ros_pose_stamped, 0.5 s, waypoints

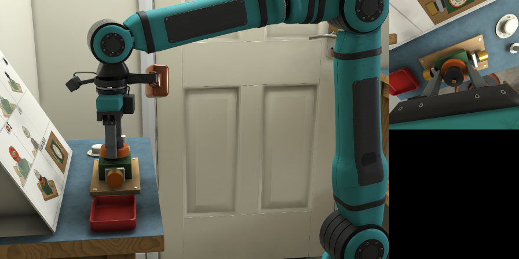R 602 256 949, 0 0 -100, 15 -99 0, 59. Camera 245 1360 1344, 16 -94 -30, -99 -16 0
pose: {position: {x: 0.6019, y: 0.2559, z: 0.9489}, orientation: {x: -0.997, y: -0.074, z: -0.002, w: 0.002}}
gripper: {position: 0.0587}

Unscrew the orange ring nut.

pose: {position: {x: 0.6023, y: 0.2557, z: 0.9486}, orientation: {x: -0.997, y: -0.074, z: -0.001, w: 0.001}}
gripper: {position: 0.0693}
